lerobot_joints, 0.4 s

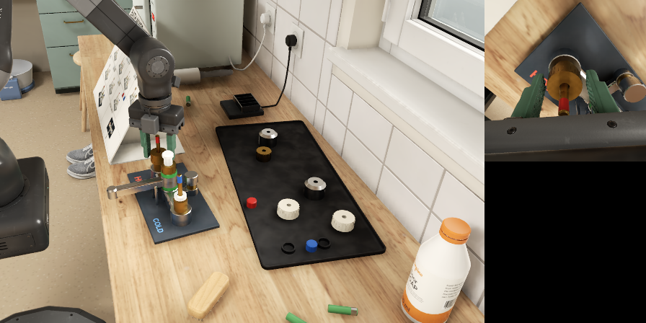R joints -7 30 110 0 40 -50, 429 -22 79, 0 0 -100, 84 -55 0, 47. Torso joints 542. Base. Camera 299 -918 670, 29 78 -56, 95 -32 4
{"j1.pos": -6.8, "j2.pos": 29.6, "j3.pos": 110.2, "j4.pos": 0.0, "j5.pos": 40.3, "j6.pos": -49.8, "grip.pos": 43, "t1.pos": 541.7, "forward.pos": 0.0, "left.pos": 0.0, "turn_left.pos": 0.0}

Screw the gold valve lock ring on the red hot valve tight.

{"j1.pos": -6.9, "j2.pos": 29.6, "j3.pos": 110.3, "j4.pos": -0.2, "j5.pos": 40.3, "j6.pos": -96.1, "grip.pos": 43, "t1.pos": 541.6, "forward.pos": 0.1, "left.pos": 0.1, "turn_left.pos": 0.0}
